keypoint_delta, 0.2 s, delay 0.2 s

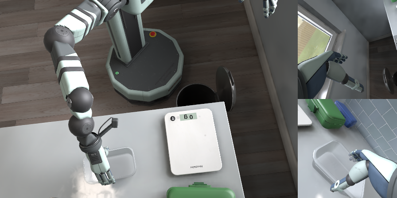R -199 920 142, 7 100 4, 22 3 -98, 81, tips 13 -12 102, 18 95 100, 4 90 106, -10 93 101. L 284 768 618, 0 100 0, -77 0 63, 81, tips 13 10 103, 18 -89 104, 3 -89 105, -11 -90 102. Camera 1893, -7 93 37, 100 8 0

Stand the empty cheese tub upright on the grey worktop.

R500505501502499495500499504t494521502i501487504m501481501r500490503 L500500500500500500500500500
